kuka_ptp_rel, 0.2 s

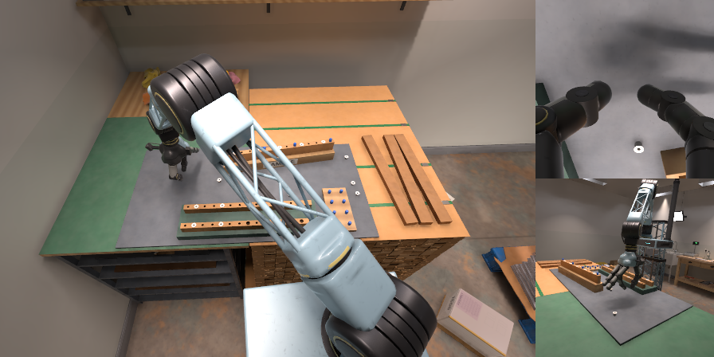R joints -39 58 -6 76 11 45 41, 722 478 95, 0 5 -100, 97 -23 -1, 25, tips 0 -25 176, 30 125 157, 0 23 178, -30 123 159. Torso joints 727. Camera 14 196 939, 60 -7 -80, -11 -99 0

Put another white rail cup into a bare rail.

PTP_REL {A1 0.65, A2 4.74, A3 -0.47, A4 -9.30, A5 0.77, A6 3.92, A7 2.44}
GRIP(24.8)
